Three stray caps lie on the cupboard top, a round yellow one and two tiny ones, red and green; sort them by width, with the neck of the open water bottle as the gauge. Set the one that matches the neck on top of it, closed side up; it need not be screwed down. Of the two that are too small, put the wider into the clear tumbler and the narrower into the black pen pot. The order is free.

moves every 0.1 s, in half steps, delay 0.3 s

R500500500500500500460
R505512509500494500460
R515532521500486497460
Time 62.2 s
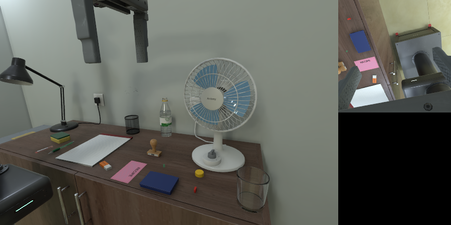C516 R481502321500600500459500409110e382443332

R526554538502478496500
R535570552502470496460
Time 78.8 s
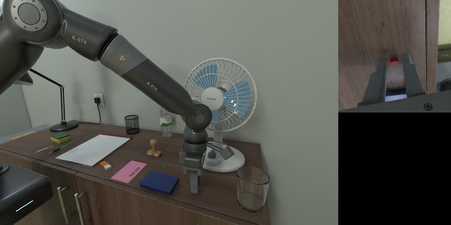C516 R517596360499600499468499405025e436479348

R500500500500500500484
hold
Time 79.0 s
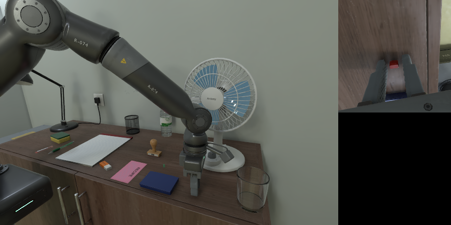C516 R517598360499600500468499405025e437480349

hold
hold
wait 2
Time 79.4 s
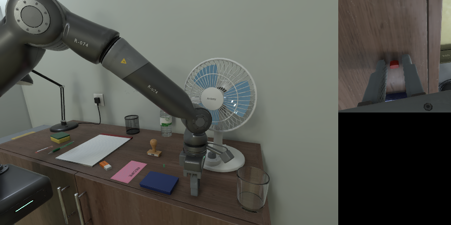C516 R517598360499600500468499405025e437480349

hold
hold
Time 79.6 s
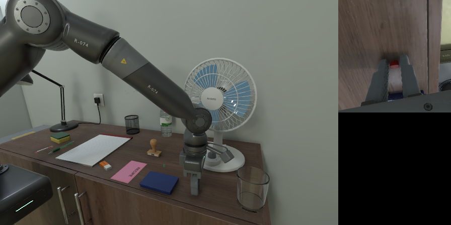C516 R517598360499600500468499405019e437480349

R499498498500500500496
R500496500
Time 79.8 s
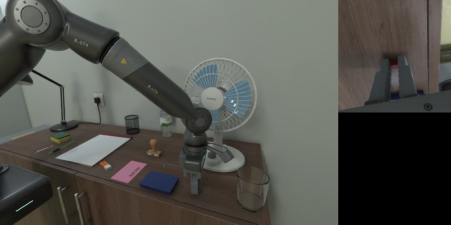C516 R517598360499600500468499405012e437480349

R502478499
R509458498
R525438493500498497500
R540430486500496500500
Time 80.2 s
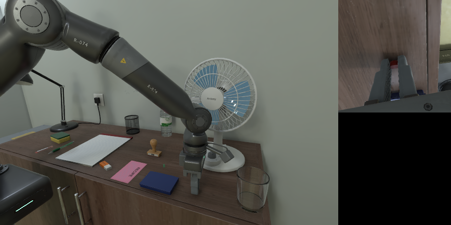C516 R517597360499600500468499405012e437480349

R555428479500494500500
R566436477500494500500
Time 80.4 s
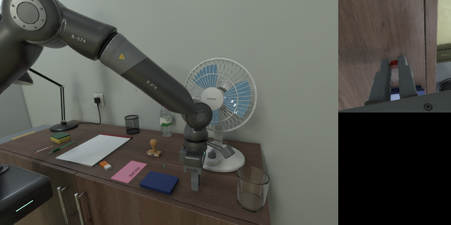C516 R517594360500600500468499405012e436478348

R573442476500496500500
R577448474500496500500
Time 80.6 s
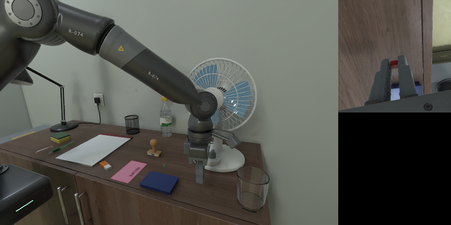C516 R522585358500600500470500405012e435478347

R575458472500496500500
R571468476500496500500
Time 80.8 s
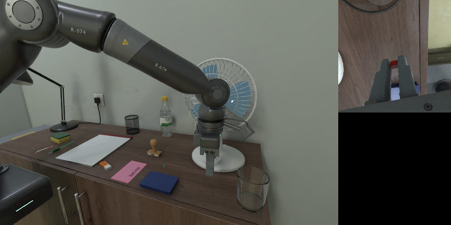C516 R529578356500600500472500404012e437480345

R556480480500496500500
R537492488
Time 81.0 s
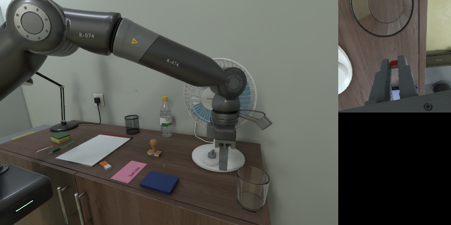C516 R537572353500600500473500404012e442486344

R519500495
hold
